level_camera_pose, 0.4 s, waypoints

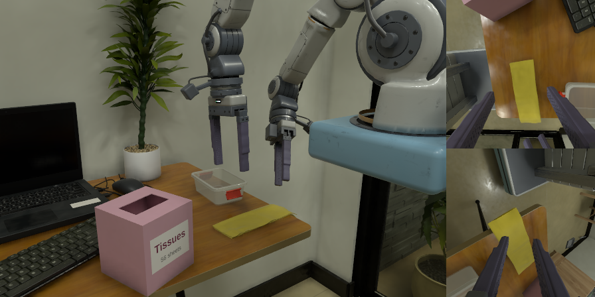R 141 310 831, -7 80 -60, 22 -57 -79, 36. L 15 234 724, 6 99 -9, -57 11 81, 80. Camera 1134, 0 27 96, 100 0 0
R535578458493580440522443421036 L504559431506599491443511581080

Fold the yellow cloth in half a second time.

R542581456453563438492427432043 L506553429500600500443500582080
